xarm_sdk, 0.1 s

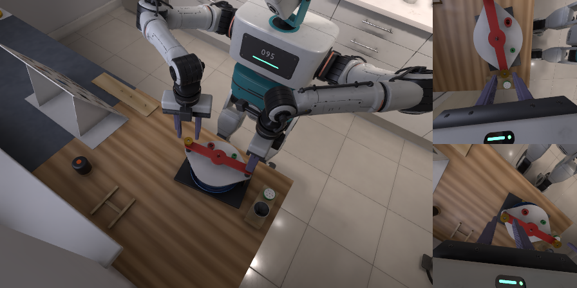R 492 -74 1008, 0 0 -100, -49 87 0, 44. L 456 143 1008, 0 -1 -100, -100 -10 0, 44. Base. Camera 841 196 1647, -49 -23 -84, -54 83 8
right.set_servo_cartesian([492.1, -74.1, 1008.0, 179.9, -0.3, -150.7])
right.set_gripper_position(291)
left.set_servo_cartesian([455.8, 142.8, 1007.8, 179.9, -0.3, -84.4])
left.set_gripper_position(291)
base.move(0.0, 0.0, 0.0)

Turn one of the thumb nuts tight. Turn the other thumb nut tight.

right.set_servo_cartesian([492.1, -74.1, 1003.5, 179.9, -0.3, -150.7])
left.set_servo_cartesian([455.7, 142.9, 1003.8, 179.9, -0.4, -84.5])
base.move(0.0, 0.1, 0.0)
